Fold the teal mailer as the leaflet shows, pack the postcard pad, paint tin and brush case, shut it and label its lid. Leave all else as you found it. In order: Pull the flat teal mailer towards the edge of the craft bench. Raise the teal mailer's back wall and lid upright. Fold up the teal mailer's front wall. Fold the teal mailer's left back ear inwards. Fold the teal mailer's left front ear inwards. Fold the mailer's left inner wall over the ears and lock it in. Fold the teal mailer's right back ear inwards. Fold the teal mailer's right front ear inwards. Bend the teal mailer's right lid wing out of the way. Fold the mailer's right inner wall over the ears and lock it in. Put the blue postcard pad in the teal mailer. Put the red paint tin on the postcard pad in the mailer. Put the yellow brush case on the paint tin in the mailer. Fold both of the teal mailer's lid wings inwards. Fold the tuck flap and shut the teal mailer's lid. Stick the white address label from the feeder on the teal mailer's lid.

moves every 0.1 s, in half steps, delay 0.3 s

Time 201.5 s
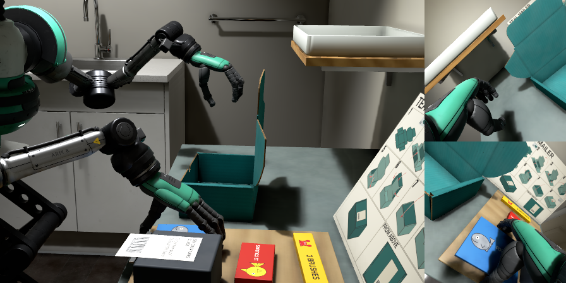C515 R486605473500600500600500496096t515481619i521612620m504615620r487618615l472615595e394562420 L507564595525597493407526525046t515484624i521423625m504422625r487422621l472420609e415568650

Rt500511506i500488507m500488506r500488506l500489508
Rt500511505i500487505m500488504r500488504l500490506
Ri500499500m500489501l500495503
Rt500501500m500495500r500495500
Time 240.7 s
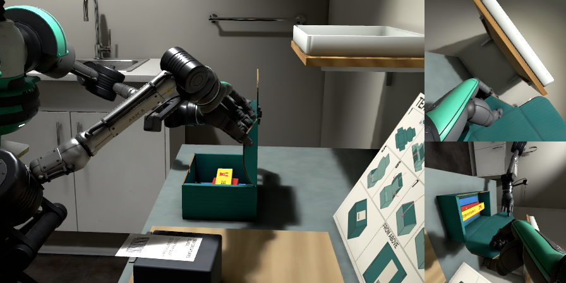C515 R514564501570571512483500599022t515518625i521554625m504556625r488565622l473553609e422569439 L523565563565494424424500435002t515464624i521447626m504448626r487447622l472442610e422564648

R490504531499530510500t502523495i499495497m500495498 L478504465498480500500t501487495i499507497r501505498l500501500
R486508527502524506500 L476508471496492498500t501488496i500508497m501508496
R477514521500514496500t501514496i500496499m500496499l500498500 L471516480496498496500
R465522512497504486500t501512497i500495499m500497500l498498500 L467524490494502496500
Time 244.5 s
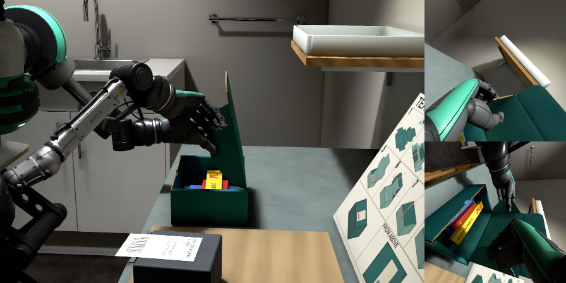C515 R500571510572568489514501599000t517532624i519546624m504544623r488563621l472548609e414573436 L503568551590492458458500409025t516473624i521434626m504433625r487433622l473431609e423584626

hold
Rt502519494m500500501
Ll499505500
Ll500507499
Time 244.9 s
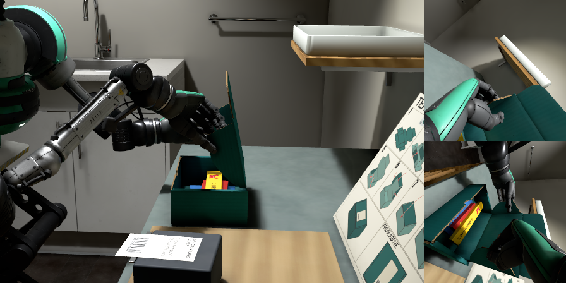C515 R500571510572568489514501599000t517531624i519545624m504543623r488563621l472548609e414573436 L503568551590492458458500409024t516473624i520434626m504434626r487434622l473431609e423584626

Rm500499498 Ll500507499
Ll501506499
Ll501506499
Rt502519494m500500501 Lr500501500l501506498
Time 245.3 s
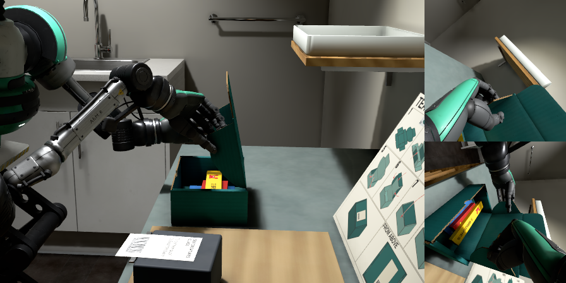C515 R500571510572568489514501599000t516531624i519545624m504543624r488563621l472548609e414573436 L503568551590492458458500409024t516473624i520434625m504434626r487434621l472437608e423584626

Lm500502499l501506498
Ll501506498
R500500500t501519494m500498499
Ll502505499
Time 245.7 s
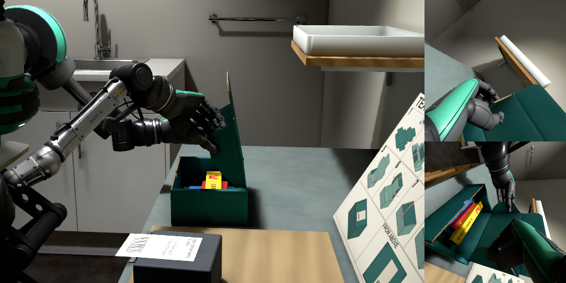C515 R500571510572568489514501599000t516531624i519545624m504544624r488563621l472548609e414573436 L503568551590491458457500410023t516473624i520434625m504434626r487435621l472442607e423584626

Ll503504499
Rm500500499
Ll503504499
Ll503504498
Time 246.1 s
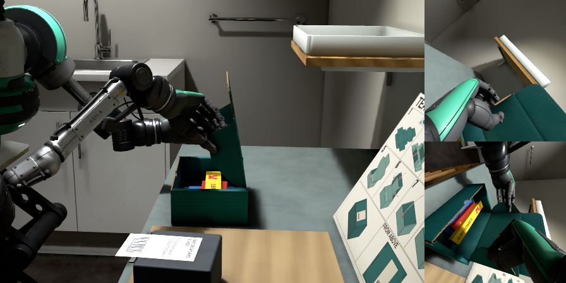C515 R500571510572568489514501599000t516531624i519545624m504543624r488563621l472548609e414573436 L503568551590491457457500410023t516473624i520435625m504435625r487435621l473446607e423584626

Ll503505498
Ll503505497
Rt501520494m500500501 Ll502505498
hold
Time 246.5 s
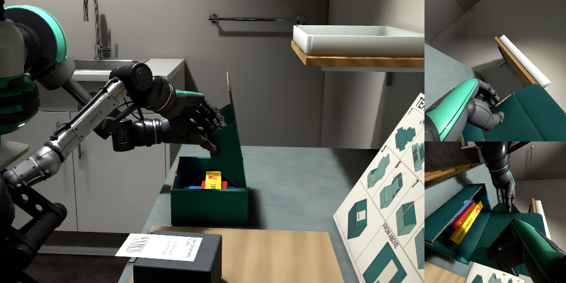C515 R500571510572568489514501599000t516532624i519545624m504544623r488563621l472548609e414573436 L503568551590491457457500410023t516473624i520435625m504436625r487435621l475449606e423584626

Rt500519494m501498499 Ll500502499
Ll499499500
Rm500499499 Ll498497501
R498500500 L498500496l497495502
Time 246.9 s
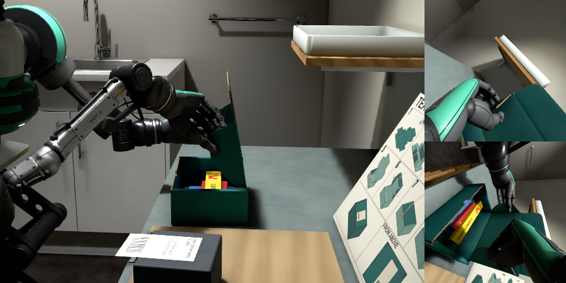C515 R500571510572568489514501599000t515532624i519545624m504544624r488563621l472548609e414573436 L503568551590491457457500410023t516473624i520435625m504436625r487435621l477452605e423584626

R498502498 L500502494
R494504498500500498500 L498504496498500500500
R490506497500500494500t500520493m501500500 L496506498494500500500l501500501
R488510499500500492500 L496508498492500502500l502502500
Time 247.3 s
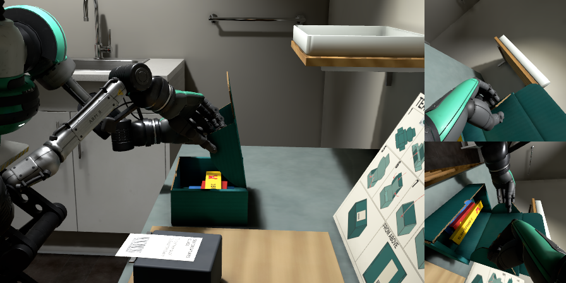C515 R500571510572568489514501599000t515532624i519545624m504544624r488563621l472548609e413573436 L503568550590491457457500410023t516473624i520435625m504436625r487435621l475448606e423584625

R488512499501498490500 L496510500492500502500l502503499
R486516499499498490500 L494512502492502502500l502505498
R486516499499500490500 L494514502490502499500l501506498
R486518499499500488500 L494514504490502499500l501505498
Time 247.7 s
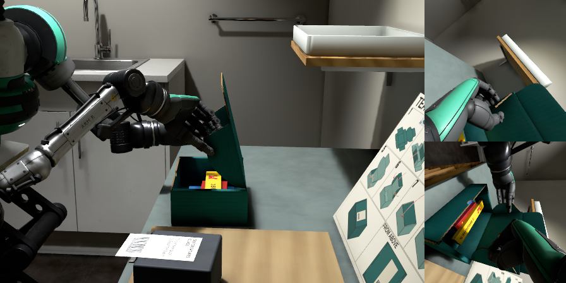C515 R498573509575565489514500599000t514532624i519545624m505544624r488563621l472548609e410574434 L502569550590490458458496410023t516473624i520435625m504435625r487435621l475447607e423585625

R486518499501500488500 L494514504494500500500l500503498
R488518499501500490500 L494512504496500500500l499500499
R490518499499500490500 L494512504496500498500l498498500
R490518499499500490500 L494512504l498497501
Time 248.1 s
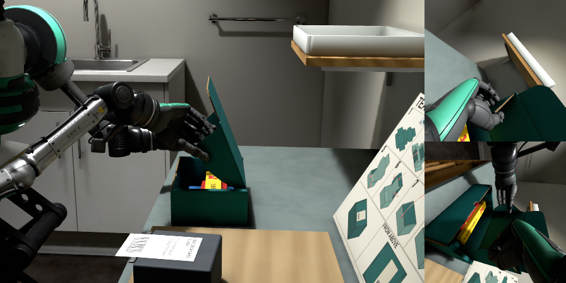C515 R495576508581557489514499599000t514532624i519545624m505545624r488563621l472548609e402576431 L501572551590487458457491410023t516473624i520435625m504436625r487435621l477452605e420586625

R490518499500500492500 L496512502500500498500l498496502
R492516498500498492500t503520493i501490496m499500500 L498510502502500496500
R492514496498498494500 L498508504502500496500l500499501
R494512494498500496500 L500506506502500496500l501502500
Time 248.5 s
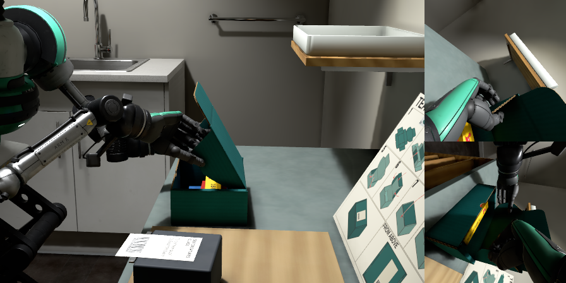C515 R494579508585552489514498599000t514532624i519545624m505545624r488563621l472548609e398577430 L499575551590486458456490411023t516473624i520435625m504436625r487435621l475449605e419587626

R496508494500500496500 L500504508502500498500l502504499
R498506492 L494502508504498498500l502505498e502494508
R498504492 L484502503504498498500l501505498
R498502492 L480504499504498498500l500503498
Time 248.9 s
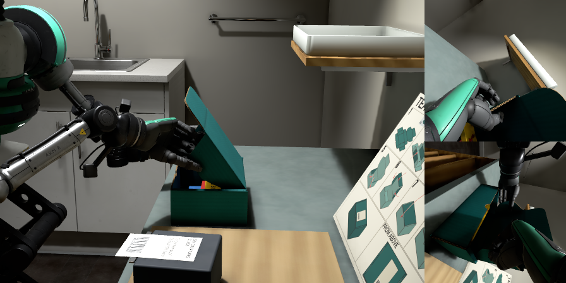C515 R492581507587548489514497599000t514533624i519546624m504546625r488563621l472548609e393576429 L499576553589484458456493410023t516473624i520435625m504436625r487435621l476448607e418587627

R500502496 L478504499506500498500
R500502498 L478504499506500496500l498499500
L480504501504498496500l498497501
hold
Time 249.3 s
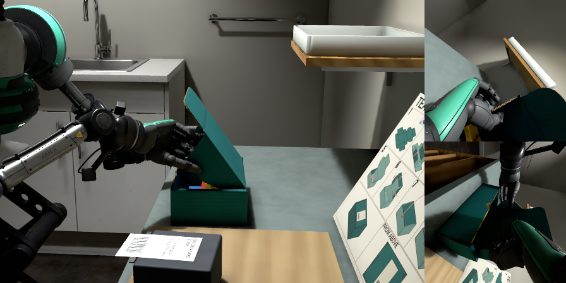C515 R492581506587547489513497599000t513533624i519546624m504547625r488563621l472548609e391575427 L495577553589485458457497410023t516473624i520435625m504436625r487435621l476452605e417587629

L496500500502500500500l500499501
hold
hold
hold
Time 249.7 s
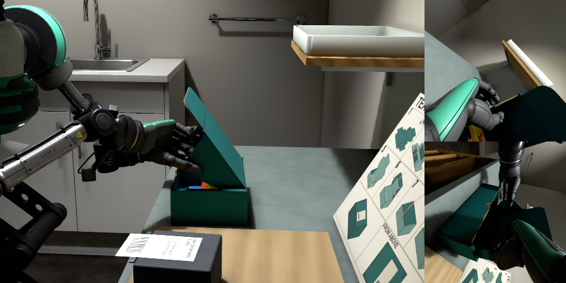C515 R492581505588547489513497599000t513533624i519546624m504547625r488563621l472548609e391575427 L492578553590484458458500409023t516473624i520435625m504436625r487435621l475449606e416587629

hold
R500504498t505518494m500499500 L502500502t499494500i501503501m500504501r500504500l497498503
R500506498e494508506 L504498502500498500500
R498506498500500498500e492510506 L504498502t500494500i500504500m500504500r500505500
R498506498e492506502 L504500502500498500500t500495500i500506500m500506500r500505500
Re496502500 Lt500495500i500506500r500505500
R500502500498502500500 L502498500t500495500i500506500m500505500r500505500
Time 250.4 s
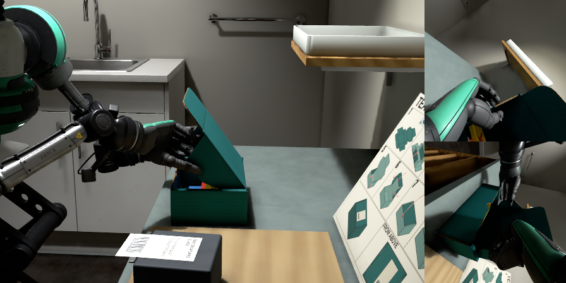C515 R492582505588547489513497599000t514533624i519546624m503547626r488563621l472548609e390576428 L493578553590485459458500409015t515468624i521437626m504439626r487439621l473447609e416587629

Lt500495500i500506500m500506500r500505500
R500502500500500500500 Lt500497500i500506500m500501500r500505500
Lt500496499i500502499m500502499r500501500l500501500
Lt501488495i499504497m500503497r501502499
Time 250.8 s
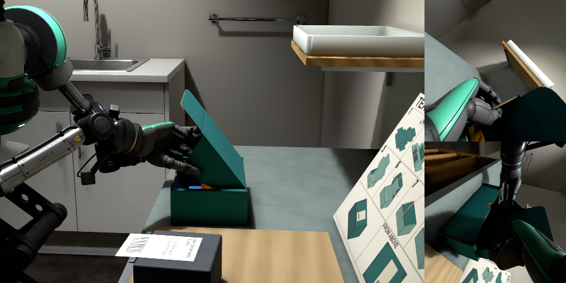C515 R492582505588546489514497599000t514533624i519546624m503547626r488563621l472548609e390577428 L493578554590485459459500409004t515463625i521444626m504444626r487444622l472447609e416587629

Lt502482493i499507496m501505497r501504498
Lt502483493m501506497r501504498
hold
hold
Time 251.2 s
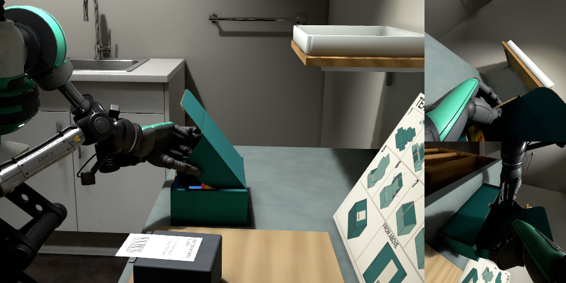C515 R492582505588546489514497599000t514533624i519546624m503547626r488563621l472548609e390577428 L493578554590485460459500409002t515462625i521446626m504444626r487445622l472448609e416587628

Rt506527489i500484492m501495497r500498500e498508508 Lr500503499
R502500500t507535483i499480489m501492496r500497499e491528525
Re484544539
Rt507536482i498481490r500497499e481550549
Ri497482490m502494497e481552555
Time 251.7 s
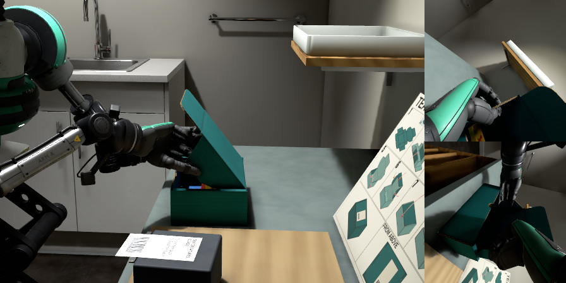C515 R492582505588546489514497599000t514534624i520546624m503547625r488562621l472548609e389579430 L493578554590485460459500409000t515460624i521446625m504445625r487445622l472448609e416587628

R500502500e480550561
Re480548565
Rt505526489i498485492m502495497e482542563
R500502496t501509497i499494498m500498499r500501500 Lt502485495r501504498
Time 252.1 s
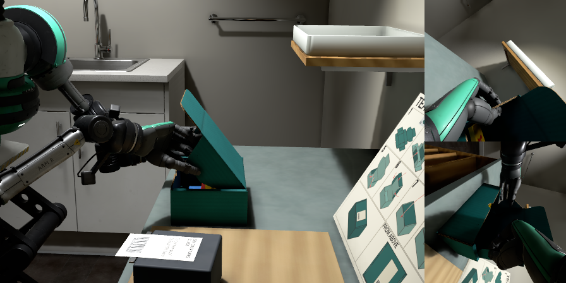C515 R492582505588546489513497599000t515535624i521546624m502547626r488560620l472548609e385590441 L493578554590485460459500409000t515460624i521446625m504444625r487445622l472448609e416587628

R498502492t500499500i499500500m499500500e493508512
R499500490t500498500i500501500m499501500r500502500l500502500
R499500490t501499500i500502501m500502500r500503500l500503500
R501498490t501500499i501505501m500503499r500504500l500503500
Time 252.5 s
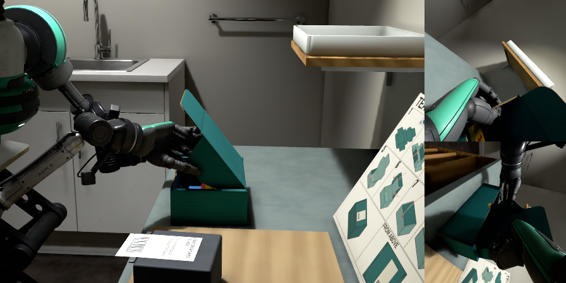C515 R492582505588546489513497599000t515535624i521547625m503548626r488559620l472548609e382595449 L493578554590485460459500409000t515460624i521446625m504445625r487445622l472448609e416587628

R497496490500498500500t501497499i500504499m499507499r500506501l500507500
R480490493500484500500t501491500i501518500m500516499r500510501l499516501
R464486496500468500500t500486501i501525498m501524500r500514501l500522500
R465486490500458500500t500484501i500531498m501522501r500518501l500517500e488444427
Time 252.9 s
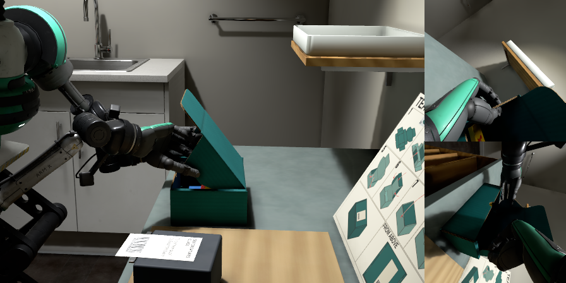C515 R491582503588546489514497599002t514531624i521548625m502550626r488562620l472551609e382594448 L493578554590485460459500409000t515461624i521446625m504445625r488445621l472448609e416587628

R475488475500454500500t500483500i500521500m501513500r500514501l500515499e496444436
R489488447500454500500t500482500i499516502m501515500r500519501l500518499e501450448
R496488428500458500500t500483500i500511502m501516500r500516500l500518498
R502476430508476506500t500490500i500508501r500513499
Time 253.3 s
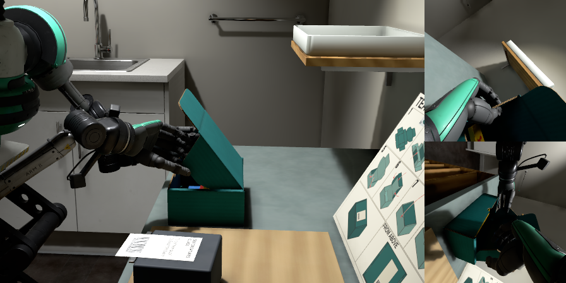C515 R486580502588546506494498600039t515519624i522572624m503573625r487578621l472572610e379586437 L493578554590485460459500409000t515460624i521446625m504445625r488445621l472448609e416587628

R503466444513498517500t500497500r500505499
R506460466514520529500t500503500r500500499
R509460484516536535500r500497500l500501500
R510460495516542537500r500496500e515470479
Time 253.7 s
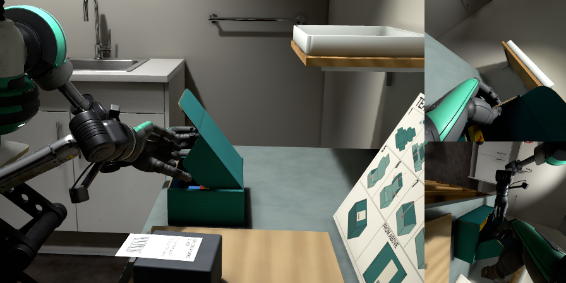C515 R484577490582547531467495594077t515498624i521590625m504590626r487598622l472592608e379579429 L493578554590485460459500409000t515460624i521446625m504445625r488445621l472448609e416587628

R510460497516542539500r500496500e521470479
R512458499518542539500t500501500r500496500
R512460499518544537500r500497500
R512460499518544537500
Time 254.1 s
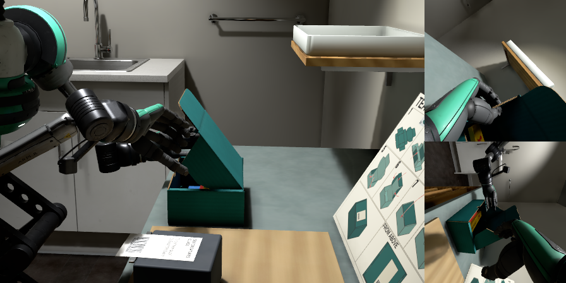C515 R485570485575563521491479597076t515501624i521592626m504592625r487597621l472593608e382573425 L493578554590485460459500409000t515460624i521446625m504445625r488445621l472448609e416587628

R512460499518542537500
R514458497520544535500
R516458497520546533500e550478501
R516456499522546529500e554488509
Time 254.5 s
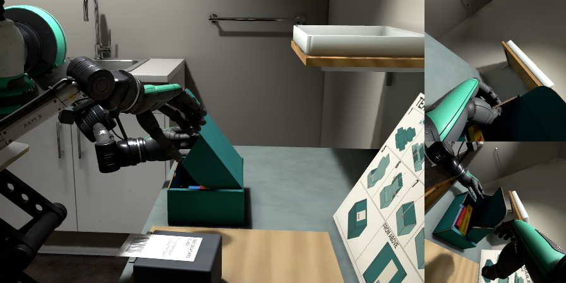C515 R487562484559580508529470591075t515502624i521592625m504592625r487593621l472593608e389564420 L493578554590485460459500409000t515460624i521446625m504445625r488445621l472448609e416587628

R518452503523548523500
R519450517525550511500
R520448537524552499500
R520452565523550491500
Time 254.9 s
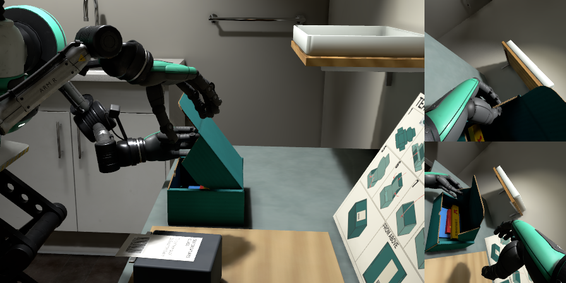C515 R490552483538592505567469567075t515502624i521592625m504592625r487593621l472593608e402558420 L493578554590485460459500409000t515460624i521446625m504445625r488445621l472448609e416587628

R521454585521546485500
R520460599517540483500
R516466603515534481500
R510476605511526481500
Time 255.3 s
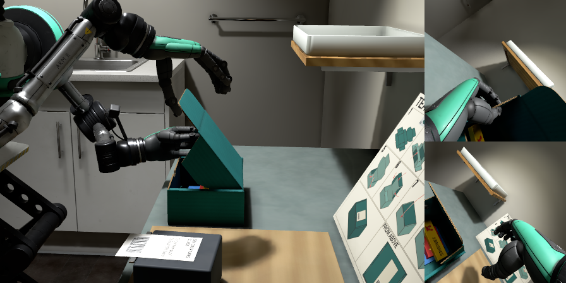C515 R495541493541591506585459532075t515502624i521592625m504592625r487593621l472593608e418559429 L493578554590485460459500409000t515460624i521446625m504445625r488445621l472448609e416587628

R506486603507518480500
R502496596505510482500
R501504592503506484500
R497510588501500484500
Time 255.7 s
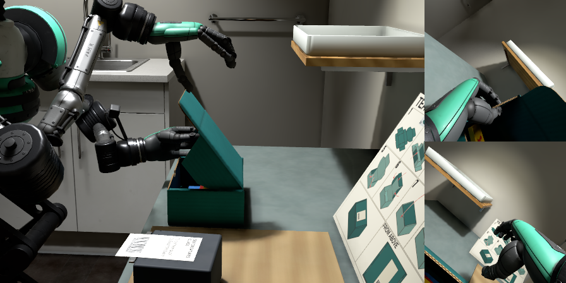C515 R498535515554584504584446508075t515502624i521592625m504592625r487593621l472593608e436560448 L493578554590485460459500409000t515460624i521446625m504445625r488445621l472448609e416587628

R495512582499498486500
R497510552500498492500e510500529
hold
R500500500500498500500 Li500506498
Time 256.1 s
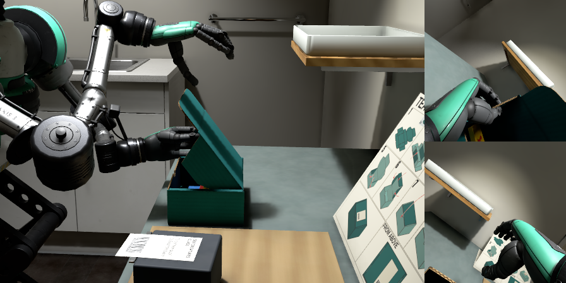C515 R499535535564577504577436505075t515502624i521592625m504592625r487593621l472593608e442561462 L493578554590485460459500409000t515460624i521446625m504445625r488445621l472448609e416587628

hold
R500502500500500500500
R498516508500502498500
R493530516500504496500
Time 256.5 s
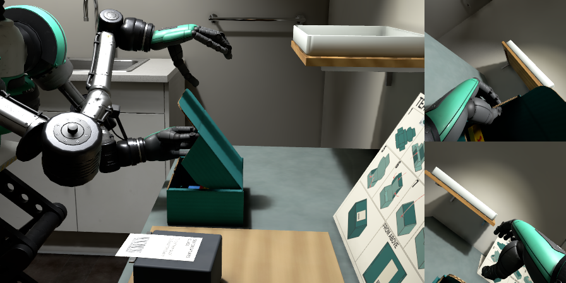C515 R498536540565576505575435505075t515502624i521592625m504592625r487593621l472593608e443560462 L493578554590485460459500409000t515460624i521446625m504445625r488445621l472448609e416587628

R485534513500504496500
R478534507500502496500
R474534502500500496500
R474536500
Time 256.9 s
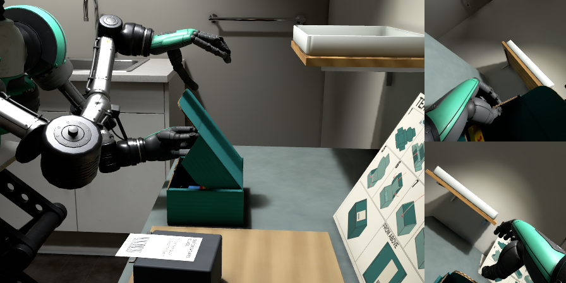C515 R498540542567574503574433504075t515502624i521592625m504592625r487593621l472593608e442563464 L493578554590485460459500409000t515460624i522446625m505445625r488445621l472448609e416587628

R480540497500500506500
R486542493497500516500t500496500e490510491
R494542492496500530500t500492500e498504502
R504542492498500542500t499489499e503504514
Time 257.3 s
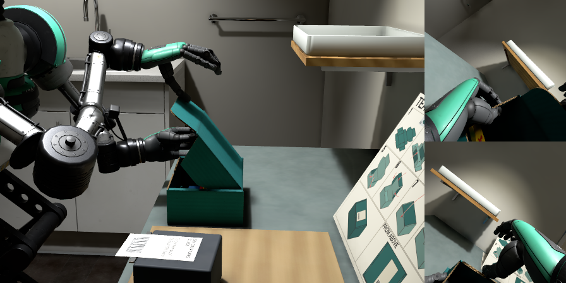C515 R493546542568573504573431503072t515505625i521592625m504592625r487593621l472593608e439566462 L493578554590485460459500409000t515460624i522446625m505445625r488445621l472448609e416587628

R514544495497500548500t497487499e505504522
R520544497497500546500t495485499e507502524 Lt504485494i499505498r501505498
R522542499497500544500t495486498
R522542499498500542500
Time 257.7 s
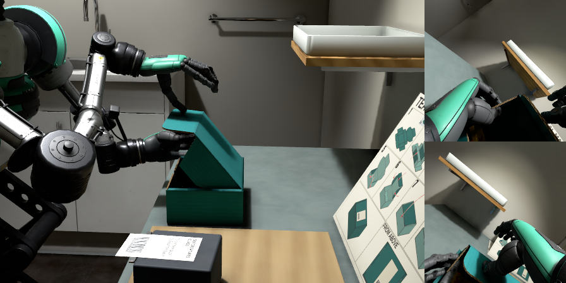C515 R491554541553585503585447504067t519510625i521592625m504592625r487593621l472593608e439568463 L493578554590485460459500409000t514460624i522446625m504445625r488445621l472448609e416587628

R524540499498500540500
R526540500498500538500t499498500e511484515
R530540498498500536500t499500500e516472505
R530534498498500532500t500503501e518468503
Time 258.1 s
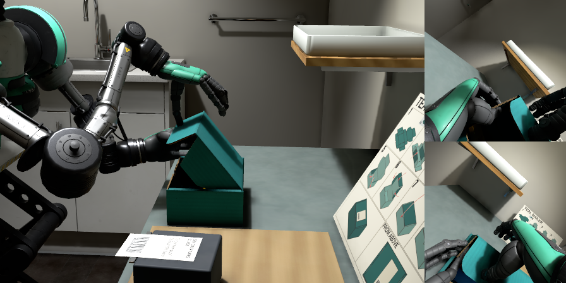C515 R494563541523597501597477504080t514496624i521592625m504592625r487593621l472593608e441568469 L493578554590485460459500409000t515461624i521446625m504445625r488446621l472448609e416587628

R518522497499500518500t500506501e510482501
R508508498t500507501e502494498
Rt500508501
Rt501509501
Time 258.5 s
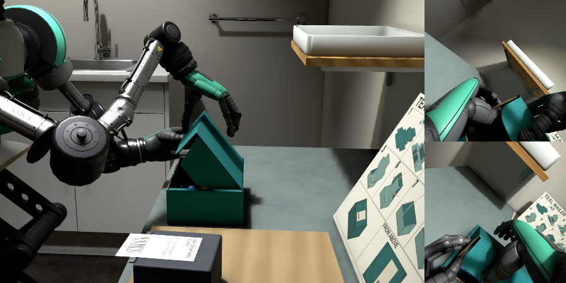C515 R500572540493600499600507504083t514493623i521592625m504592625r487593621l472593608e444562472 L494578554590485460459500409000t515461624i521446625m504445625r488446621l472448609e416587628

Rt501509501
R500502500t501509501
Rt501509501
R500500500500500500500t501509501
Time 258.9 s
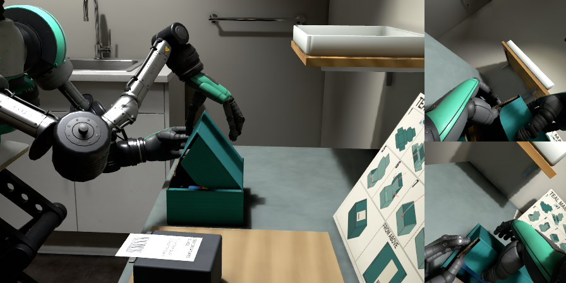C515 R500572540493600499600507504080t514497624i521592625m504592625r487593621l472593608e444562472 L494578554590485460459500409000t515460624i521446625m504445625r488446621l472448609e416587628

Rt502509501
Lt503487495i500504498m500505498r500504498
R498500500502500500500t502509501 Lt501494498i500502499m500502499r500502499
R492496500502500502500e502492492 L498500502t500501500i500499500m500499500r500499500
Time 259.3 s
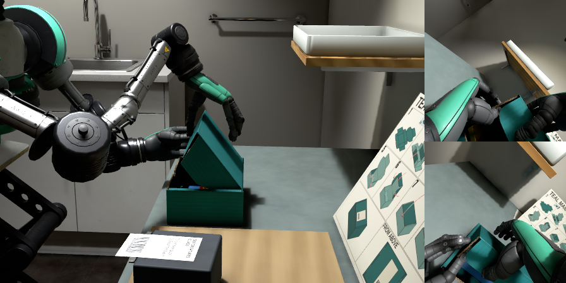C515 R500572540492600499600508504077t514500624i521592625m504592625r487593621l472593608e444562472 L494578554590485460459500409000t515460624i521446625m504445625r488446621l472448609e416587628

R488494501500500504500e507484490 L498500504t500501500l500499500
R488494501500500506500t502506500e506484492 L500500504t500501500i500498500m500498500r500498500l500498500
R488492501500500506500t502504500e504490498 L502502504t500501500i500498500m500498500r500497500l500497500
R488492501500500506500e502494500 L502502506t500503500i500496500m500496500r500496500l500495500
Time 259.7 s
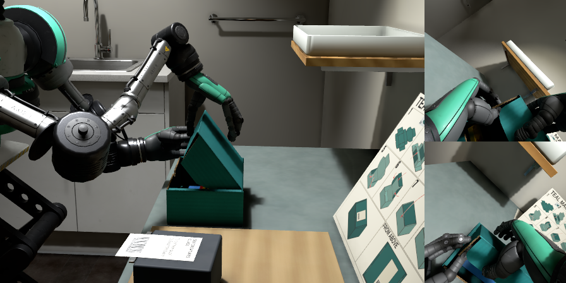C515 R499572540491600500599509504073t515504625i521592625m504592625r487593621l472593608e445560471 L494577554590485460459500409003t515462624i521445625m504444626r488445621l472448609e416587629

R492494502t501501500 L486504507t500510500i500490501m500491500r500491500l500486500
R496498502 L462506506t500517499i500485500m500487499r500488500l499484500
Rt501500500 L449508511t500521499i500482500m500484500r500484500l499481500
Rt501499500 L453508521t500519500i500482500m500482500r500483501l499481501e481494525
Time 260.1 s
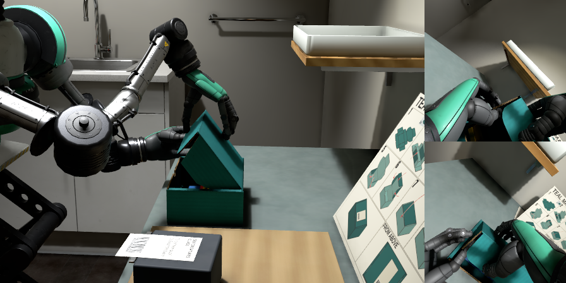C515 R496571540487599499599513504071t515506625i521592625m504592625r487593621l472593608e445559471 L494578554590485459459500409008t515465624i521443625m504442625r488442621l473445609e416587629

Rt501499500 L469502544t500514500i500484500m500483500r500486501l500482500e481478545
Rt501499500 L490494572r500488500l501488499e478460565
Rt501499500 L503490582504504498500e476442575
L508492575510510499500m500499500e476432575
